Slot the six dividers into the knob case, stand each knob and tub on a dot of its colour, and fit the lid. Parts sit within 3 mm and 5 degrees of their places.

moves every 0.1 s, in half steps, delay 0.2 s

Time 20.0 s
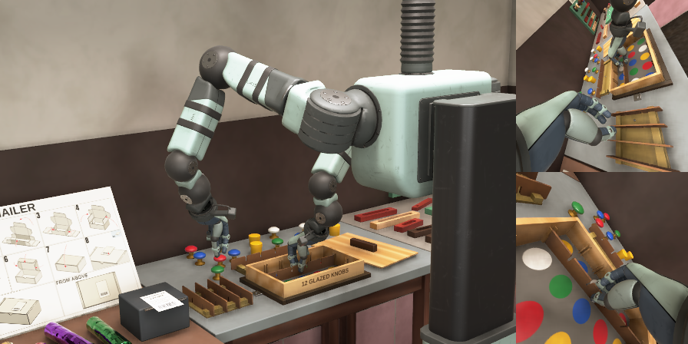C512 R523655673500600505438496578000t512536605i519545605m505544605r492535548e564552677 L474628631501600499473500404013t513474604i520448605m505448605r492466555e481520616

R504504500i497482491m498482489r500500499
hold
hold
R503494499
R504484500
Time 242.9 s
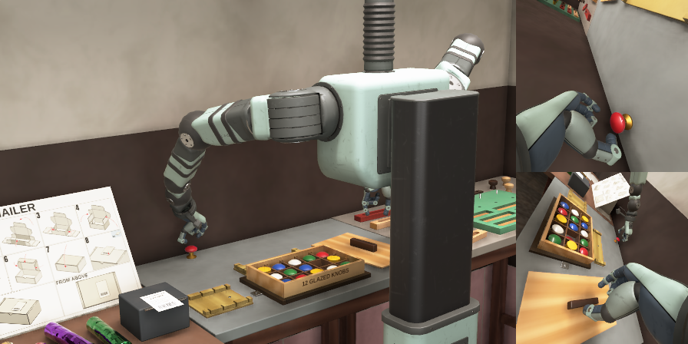C512 R579629710500600500400500504023t513514605i513564605m506537562r492534556e638520712 L447651714471594517444497417028t513489590i513432591m505463563r492466555e466557638

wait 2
L500514500
L497528501
L497534501
L496530500
L498518499
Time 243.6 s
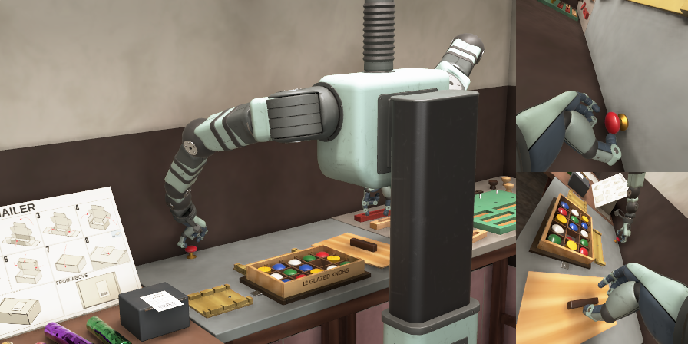C512 R579629710500600500400500504023t513514605i513564605m506537562r492534556e638520712 L446657715471594517443497418028t513489590i513432591m505463563r492466555e468564639

hold
L500498496
hold
Lt500498500i500502500
Lt501495500i501505500
hold
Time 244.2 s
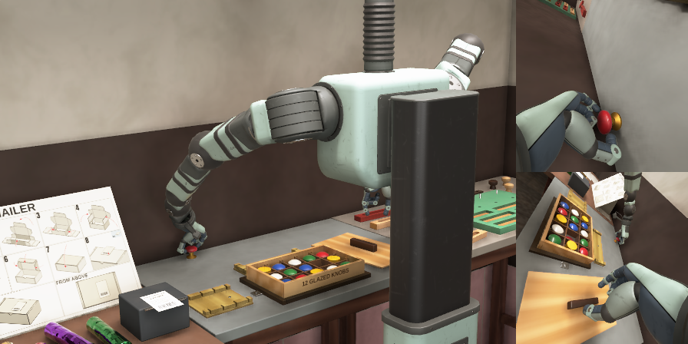C512 R579628710500600500400500504023t513514605i513564605m506537562r492534556e638520712 L446658715471594517443497418028t513489590i513433591m505463563r492466555e471569639

Lt501496500i501505500
Li500505500
Lt500498500i500505500
Lt500501500i499500500
Lt499500499i500501499m500500499
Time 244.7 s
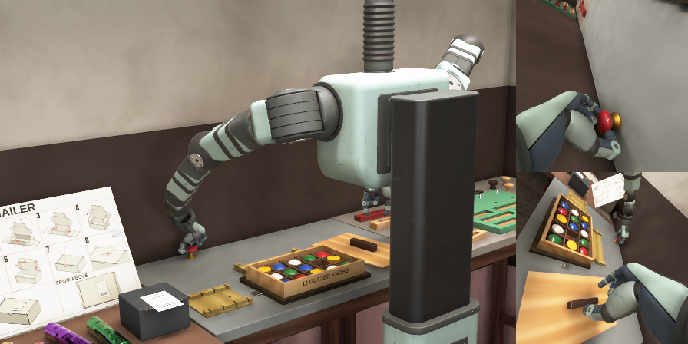C512 R579629710500600500400500504023t513514605i513564605m506537562r492534556e638520712 L446658715471594517443497418020t514484591i514440591m505463563r492466555e471568639

Lt500497499i501503498m500500497r499500498
Lt500495499i501506498
L502492496m500500497r500500497
L502470496t501494499i501507499m500500497
L504444495r500500498
L526430488501502498500i501507498m500500497r500500498
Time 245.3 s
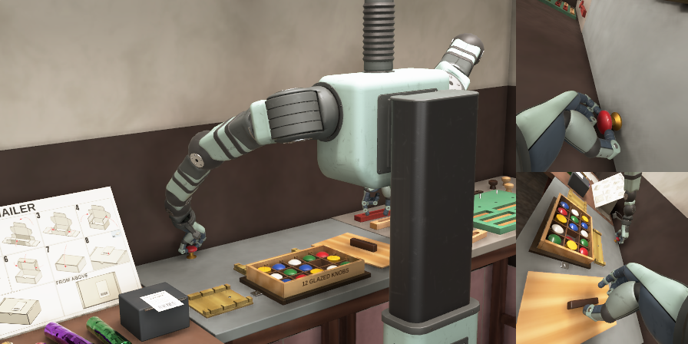C512 R579629710500600500400500504023t513514605i513564605m506537562r492534556e638520712 L446657715471594517443497418019t514483590i514441591m505463559r492466553e469565639

L549430476r500500498
L574450464498504499500
L594476456496504498500t500494498m500500498r500500498e494438495
L603492454497504496500
L603498454496504494500
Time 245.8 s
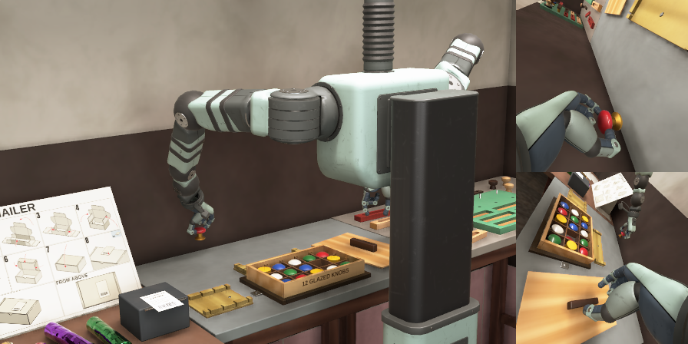C512 R579628710500600500400500504023t513514605i513564605m506537562r492534556e638520712 L458642709472594517442498418018t514483591i514441591m505463556r492466550e463540638

L603500454m500499498r500499498
L603500454495502496500
L602500453496504494500
L601498454496504494500e514496513
L601498454496504494500e517502517
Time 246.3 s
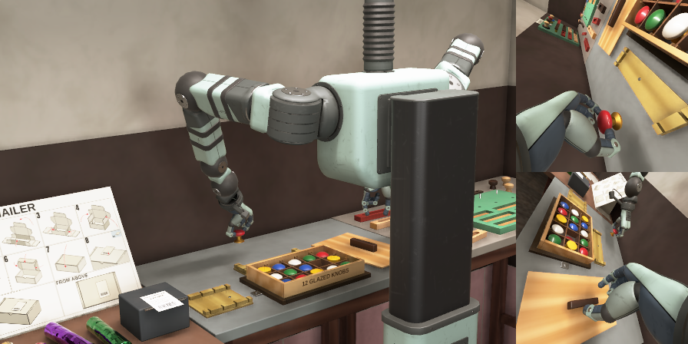C512 R579629710500600500400500504023t513514605i513564605m506537562r492534556e638520712 L487642697476596515440497420018t514483591i514440592m505462553r492465547e466533640

L599500454497504496500e521506521
L601500454497504496500
L601500454496502494500
L601502454498502495500
L596506456497502496500
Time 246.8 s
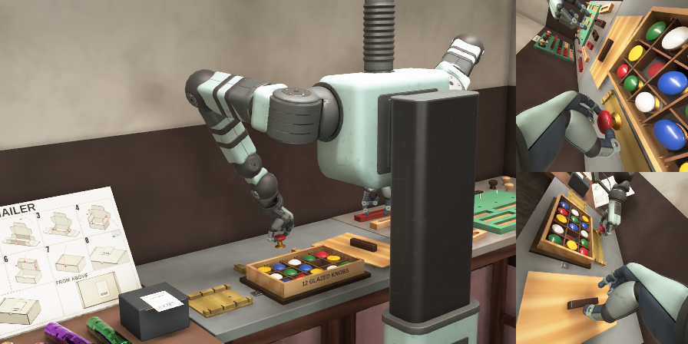C512 R579629710500600500400500504023t513514605i513564605m506537562r492534556e638520712 L515642685481597513438498422018t514483591i514440592m505462553r492465547e473535646

L574514464
L549520475
L524514487501502498500
hold
hold
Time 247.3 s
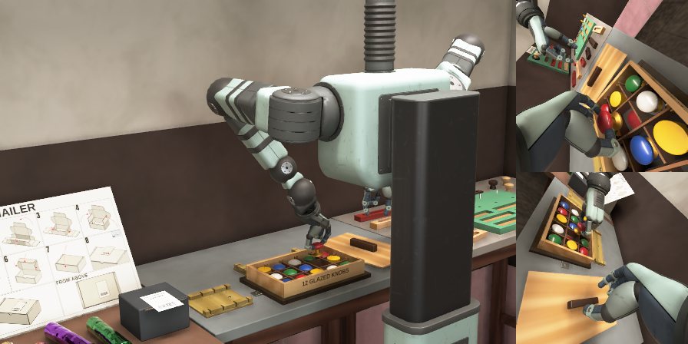C512 R579629710500600500400500504023t513514605i513564605m506537562r492534556e638520712 L535645676483598511437498423018t514483591i514440592m505462553r492465547e482541653

L499498497
hold
hold
hold
hold
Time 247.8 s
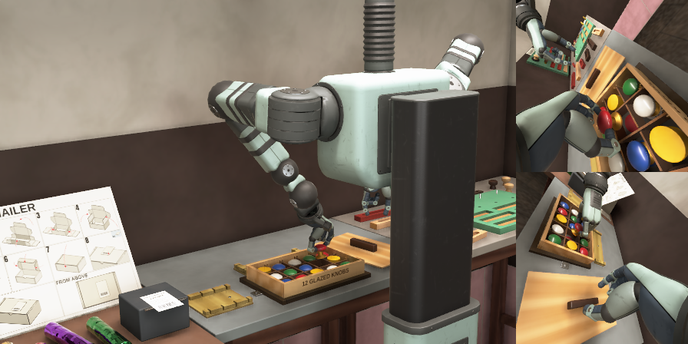C512 R579629710500600500400500504023t513514605i513564605m506537562r492534556e638520712 L535645676484598512436498423018t514483591i514440592m505462553r492465547e482541653

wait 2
Lt498495498i501508497r500499500
L499500497
hold
L499500497
hold
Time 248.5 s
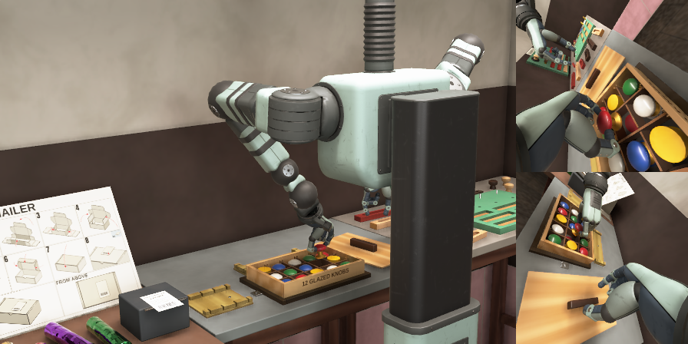C512 R579629710500600500400500504023t513514605i513564605m506537562r492534556e638520712 L535646676484598512436498423018t513482591i514440592m505462553r492464547e482541653

hold
L502514496500498500500e498518499
L502528496e500530500
L500530496e504526502
L499524497499500502500e507520503
L501518498t501495498e504522500
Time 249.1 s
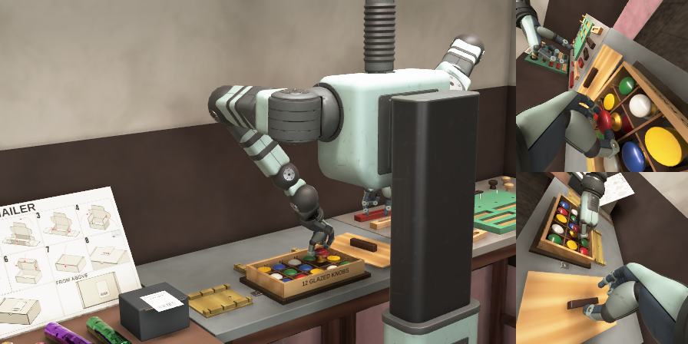C512 R579628710500600500400500504023t513514605i513564605m506537562r492534556e638519712 L535650676483598511437498422018t513482591i514440592m505462553r492464547e482546653

L501514498e503518499
Le502506501
hold
hold
L501498498
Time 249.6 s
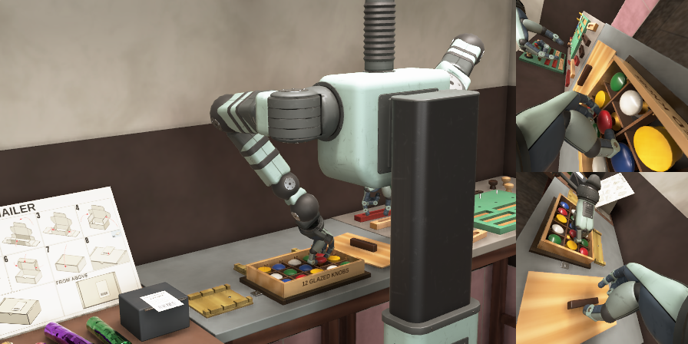C512 R579629710500600500400500504023t513514605i513564605m506537562r492534556e638520712 L535654676483598511437497423018t514482591i514440592m505462553r492464547e483549653

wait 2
Lt500497499i501504499
Lt499500500i500501500
Lt500501500i500499500
hold
Lt500501500i500499500
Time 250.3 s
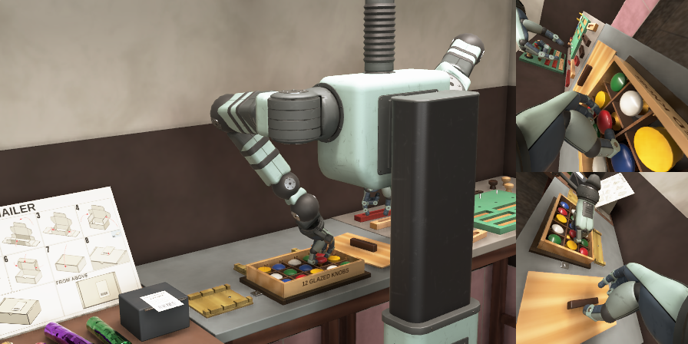C512 R579629710500600500400500504023t513514605i513564605m506537562r492534556e638520712 L535654676483598511437497423019t514483591i514440592m505462553r492464547e483549653

Lt500502500
Lt499504500i499497500
Li499496499m500501502r500501502
Lt500501500i500497500m500501505r500501504
Lr500502505
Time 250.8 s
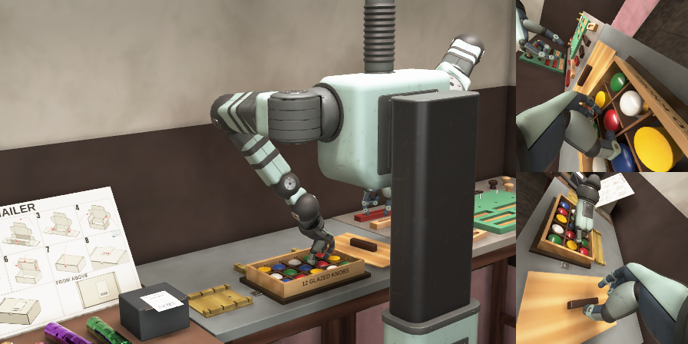C512 R579629710500600500400500504023t513514605i513564605m506537562r492534556e638520712 L535654676483598511437497423024t513486591i513437592m505462553r492464547e483549653

L499488497m500500505r500501505
L499468497m500500505r500501504
L486450496499496497500r500500503
L465440495495492491500
L440448492490488484500r500500501
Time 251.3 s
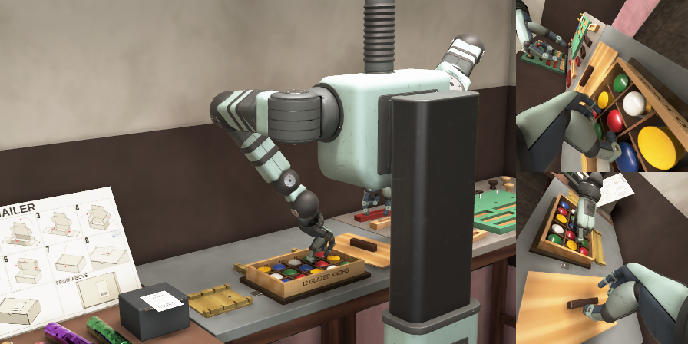C512 R579629710500600500400500504023t513514605i513564605m506537562r492534556e638520712 L535649676483598511437497422025t514487591i514435592m505463561r492466554e481543652

L422466492485482480500
L422484492487482481500
L439494494492488485500
L463498494
L486500498498498499500
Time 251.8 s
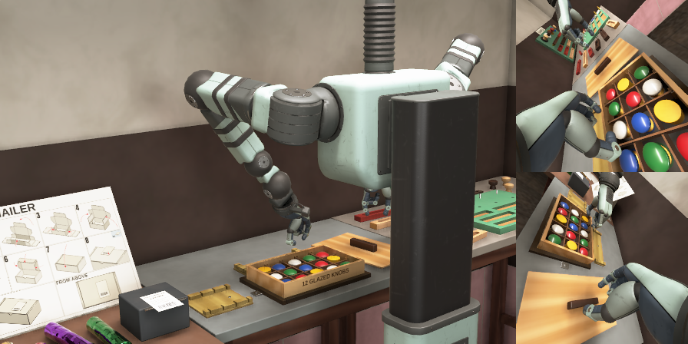C512 R579628710500600500400500504023t513514605i513564605m506537562r492534556e638520712 L518640674498600499448498414025t514486591i514435592m505463562r492466555e466533639

hold
hold
hold
hold
hold
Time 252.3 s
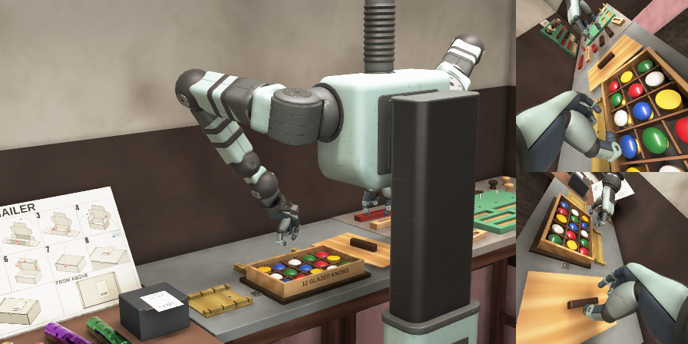C512 R579629710500600500400500504023t513514605i513564605m506537562r492534556e638520712 L515640674499600498450497414025t514486591i514435592m505463562r492466555e465533638

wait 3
Li500499501
Lt500503506i499495507
Lt502512512i499486512
Lt500520512i499481510
Lt500520506i500485505
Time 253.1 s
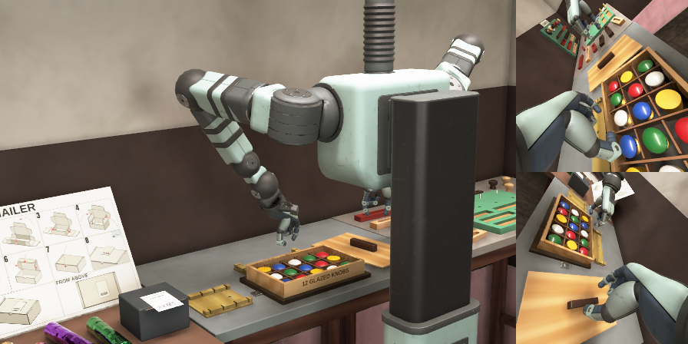C512 R579629710500600500400500504023t513514605i513564605m506537562r492534556e638520712 L515640674499600498450498414028t514488594i513431596m505463562r492466555e465533638

Lt499513501i501492501
Lt499506500i501496500
hold
Lt499501500
L501502498500504500500t499492501i499507501
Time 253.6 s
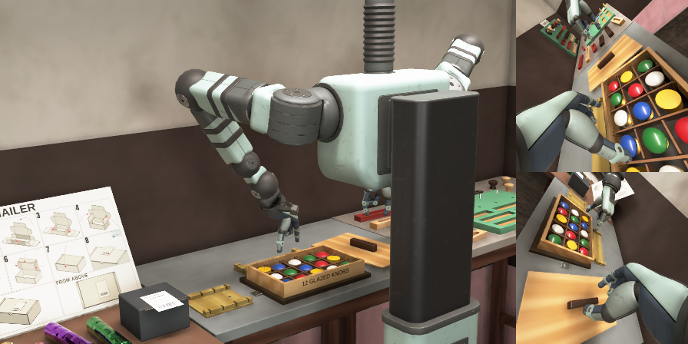C512 R579629710500600500400500504023t513514605i513564605m506537562r492534556e638520712 L515640674499600498450498414060t514510603i513411604m505463562r492466555e465533638

L505506504501510498500t499489501i499511501
L509510509501516498500t500489501i500510501
L509512509500522500500t500490500i500509500
L509512509500526500500t500490500i500509500e508512511
L509514509500526500500t500489500i500511500
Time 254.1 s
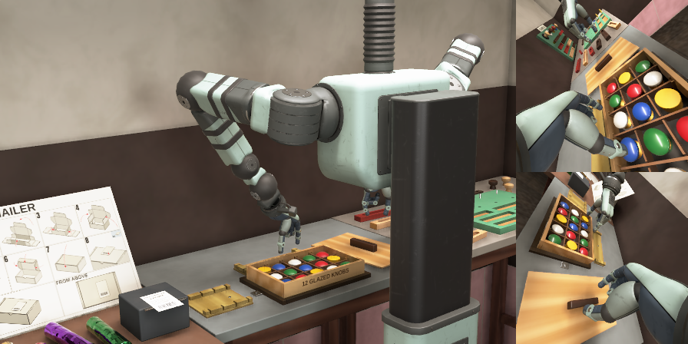C512 R579628710500600500400500504023t513514605i513564605m506537562r492534556e638520712 L517642676500600498440498420042t513498605i513423605m505463562r492466555e466535640

L508514506500524500500t500489500i500511500
L506514505502520501500t500490500i500511500
L505512503503514499500t500491500i500511500
L503506499t500492500i500511500
L499502497500502500500t500491500i500505500
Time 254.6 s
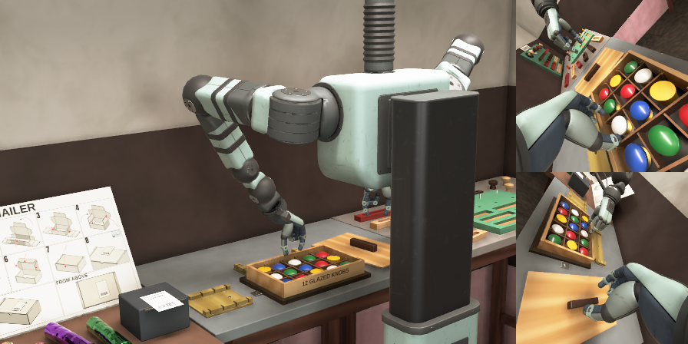C512 R579629710500600500400500504023t513514605i513564605m506537562r492534556e638520712 L519646678499600498425498434021t513484605i513438605m505463562r492466555e469538643

Lt500496500i500505500
Lt500496500
Lt500498499i500504499
Lt500493498i501508498m500500499r500500499
Lt500499500i500501500m500500501r500500501
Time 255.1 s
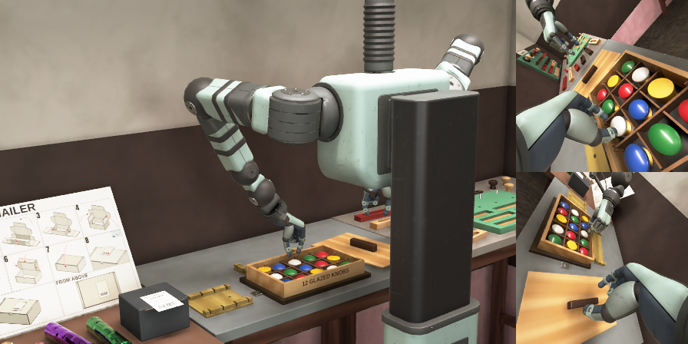C512 R579628710500600500400500504023t513514605i513564605m506537562r492534556e638520712 L519646678499600498424498435008t513476605i513447605m505463562r492466555e469538643

Lt500497499i500502499m499500500r500500499
Lt501494499i501505499m500500498r500500498
Lt500501501i500497501m500500501r500500501
L499504497m500500501r500500501
L503516495i499495501
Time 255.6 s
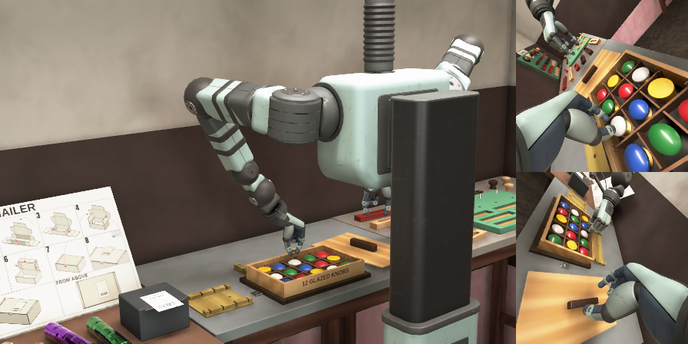C512 R579629710500600500400500504023t513514605i513564605m506537562r492534556e638520712 L519646678499600498424498435000t513469603i514453604m505463561r492466554e469538643

L503522493t500502500
L503516495
L499508497500500500500
L497502496
hold
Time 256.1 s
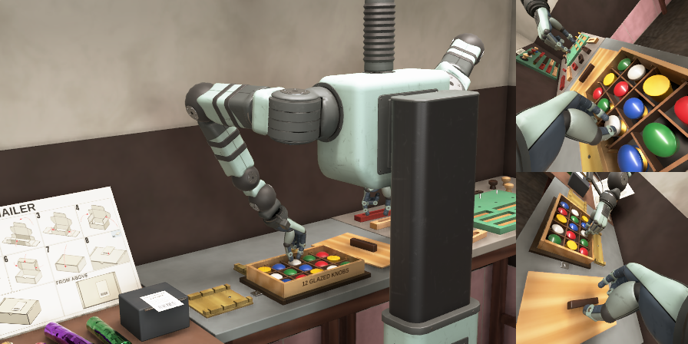C512 R579629710500600500400500504023t513514605i513564605m506537562r492534556e638520712 L519651678499600498424498435005t513473604i513449605m505463563r492466555e469542644

L497498496
L497500496
L497500496
L501492498
L505476503i500499500
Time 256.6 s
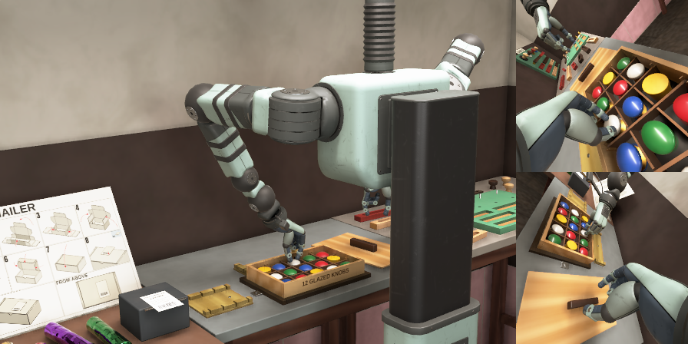C512 R579629710500600500400500504023t513514605i513564605m506537562r492534556e638520712 L519651677499600498424498435005t513474604i513448605m505463563r492466555e469542644

L518470513
L537478529
L546492535
L539502529
L525504518
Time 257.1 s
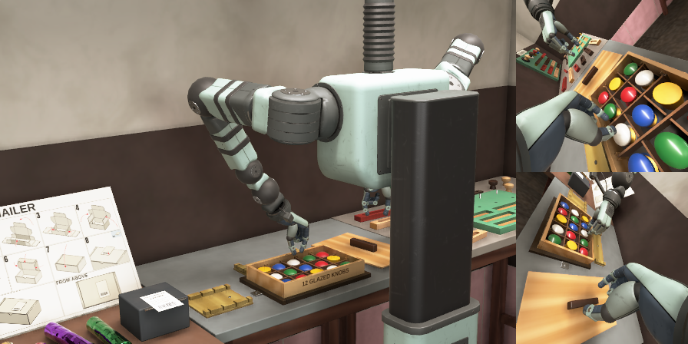C512 R579628710500600500400500504023t513514605i513564605m506537562r492534556e638520712 L524646682499600498424498435005t513473604i513448605m505463563r492466555e474538648

L508502506
hold
hold
hold
L501498498
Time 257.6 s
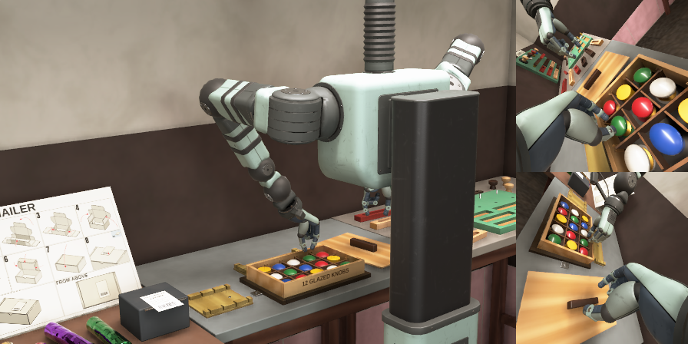C512 R579628710500600500400500504023t513514605i513564605m506537562r492534556e638520712 L529647686499600498424498435005t513473604i513448605m505463563r492466555e477540650

hold
hold
hold
L499512497
L501522498
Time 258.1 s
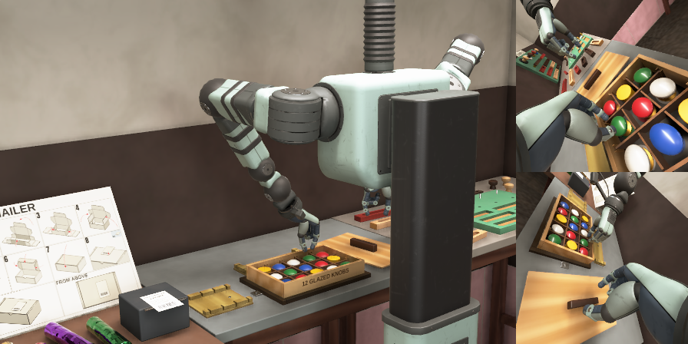C512 R579629710500600500400500504023t513514605i513564605m506537562r492534556e638520712 L529646686499600498424498435005t513473604i513448605m505463563r492466555e477540650

L501518498e499522497
L502510496
L497504496
L498500495
L496498494
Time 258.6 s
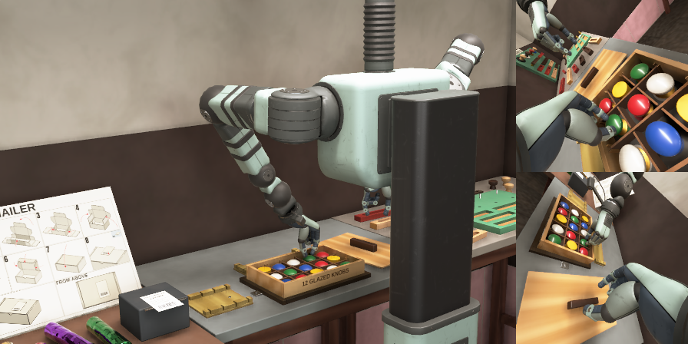C512 R579629710500600500400500504023t513514605i513564605m506537562r492534556e638520712 L529651686499600498424498435005t513473604i513448605m505463563r492466555e477544650

L496500494
hold
L500496496
L502482492500508500500
L505470489500520500500
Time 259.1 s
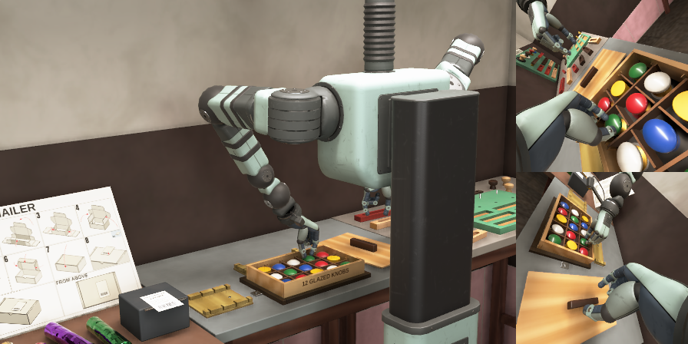C512 R579629710500600500400500504023t513514605i513564605m506537562r492534556e638520712 L528650685499600498424498435005t513473604i513448605m505463563r492466555e476543649

L508474484500542500500
L510484478500562500500
L510492478500568500500
L511496481500568500500
L509500480500570500500
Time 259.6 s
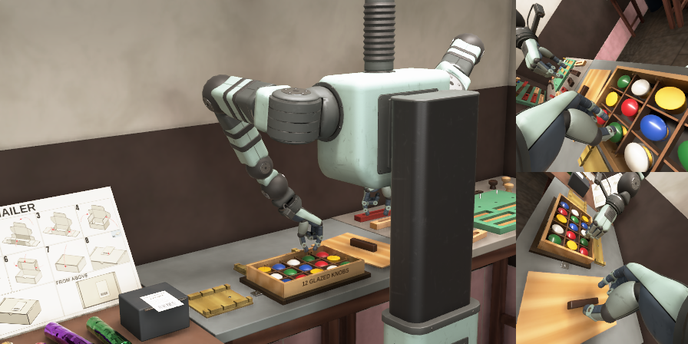C512 R579628710500600500400500504023t513514605i513564605m506537562r492534556e638520712 L530645681499600499404498473005t513473604i513448605m505463563r492466555e481537652

L509500480500570500500
L510500478500570500500
L510500478500568500500e552506522
L511504476500566500500e543510516
L513506477500560500500e538514513
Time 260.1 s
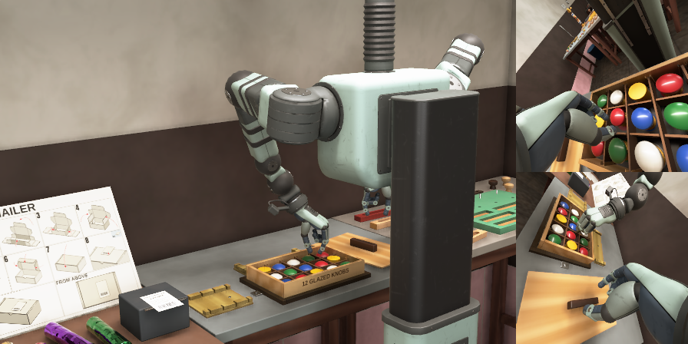C512 R579629710500600500400500504023t513514605i513564605m506537562r492534556e638520712 L533645677499600500408499539005t513473604i513448605m505463563r492466555e494536658

L507502486500536500500
L501500494500512500500
hold
hold
hold
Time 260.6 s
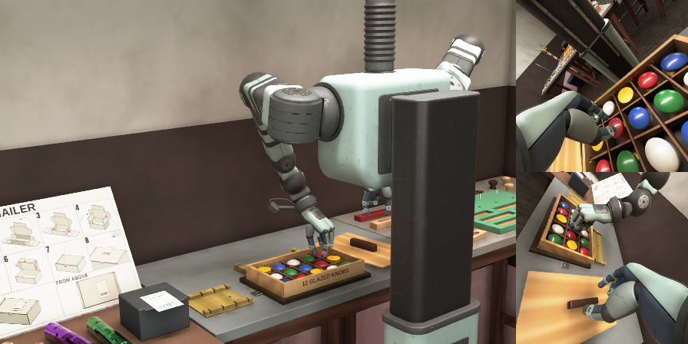C512 R579628710500600500400500504023t513514605i513564605m506537562r492534556e638520712 L535646674499600500423499564005t513473604i513448605m505463563r492466555e500537660

hold
L502498496
hold
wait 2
L499512497
L502522496
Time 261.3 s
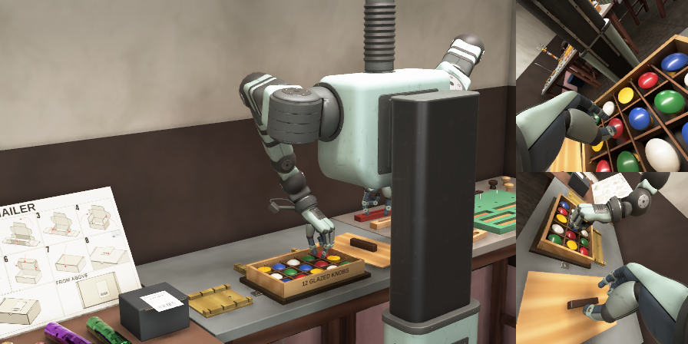C512 R579629710500600500400500504023t513514605i513564605m506537562r492534556e638520712 L535646674499600500423499564005t513473604i513448605m505463563r492466555e500537660

L502518496
L499510497
L498504499
hold
L499498502
